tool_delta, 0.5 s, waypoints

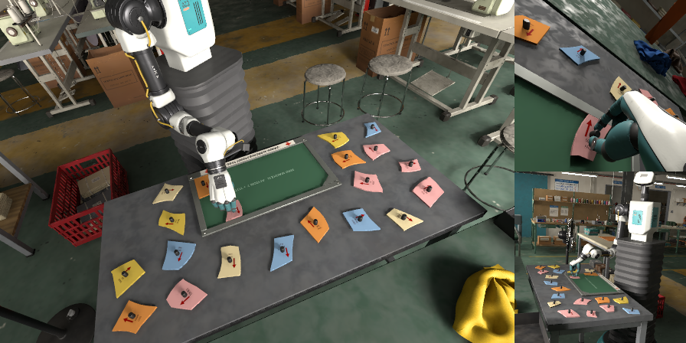R -171 703 516, 0 100 0, 23 1 -97, 3, tips 16 33 125, 16 57 126, 7 45 65, -10 42 58, -22 41 53. Base. Camera 737, -9 72 69, 99 13 0

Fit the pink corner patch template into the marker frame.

R500502501500500500498t500499500i500499500m500499501r500499500l501499501
